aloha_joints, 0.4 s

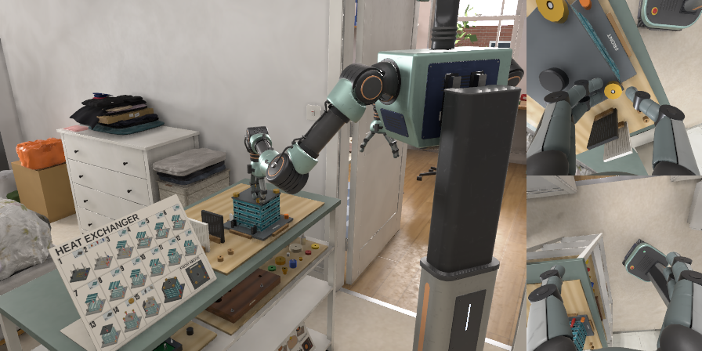R joints 36 -9 77 -9 -113 148, 583 -168 226, -1 0 -100, -83 -56 1, 126, tips 0 -80 143, 12 78 144, -12 79 144. L joints 5 38 98 39 -101 6, 438 429 161, 0 0 -100, -100 -2 0, 32, tips 0 25 145, 12 -24 147, -12 -24 147. Torso joints 917. Base. Camera -940 847 759, 90 -28 -33, -31 -95 -3
[0.085, 0.672, 1.711, 0.686, -1.764, 0.110, 0.25, 0.000, 0.025, 0.145, 0.012, -0.024, 0.147, -0.012, -0.024, 0.147, 0.625, -0.165, 1.340, -0.149, -1.973, 2.588, 1.00, 0.000, -0.080, 0.143, 0.012, 0.078, 0.144, -0.012, 0.079, 0.144, 0.917, 0.000, 0.000, 0.000]

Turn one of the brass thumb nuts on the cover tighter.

[0.084, 0.655, 1.703, 0.664, -1.760, 0.801, 0.25, 0.000, 0.025, 0.145, 0.012, -0.024, 0.147, -0.012, -0.025, 0.147, 0.625, -0.165, 1.340, -0.149, -1.973, 2.588, 1.00, 0.000, -0.079, 0.143, 0.012, 0.079, 0.144, -0.012, 0.079, 0.144, 0.917, 0.000, 0.000, 0.000]
